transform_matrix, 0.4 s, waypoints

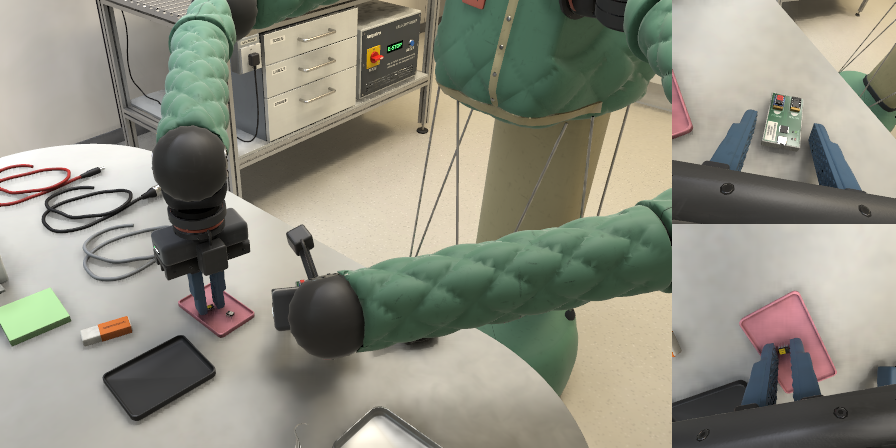R 909 187 21, 0 0 -100, -99 11 0, 14. L 794 262 16, -40 -71 -57, -87 49 0, 52. Camera 1181 795 577, -52 -65 -56, -78 62 1
right matrix: -0.109 -0.994 0.001 0.909 -0.994 0.109 -0.003 0.187 0.003 -0.002 -1.000 0.021; gripper: 0.014
left matrix: -0.280 -0.871 -0.404 0.794 -0.501 0.492 -0.712 0.262 0.819 0.003 -0.574 0.016; gripper: 0.052

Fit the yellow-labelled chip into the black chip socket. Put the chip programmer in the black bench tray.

right matrix: -0.119 -0.993 0.005 0.908 -0.993 0.119 0.000 0.186 -0.001 -0.005 -1.000 0.021; gripper: 0.000
left matrix: -0.289 -0.868 -0.404 0.794 -0.497 0.497 -0.712 0.263 0.818 -0.005 -0.575 0.016; gripper: 0.000
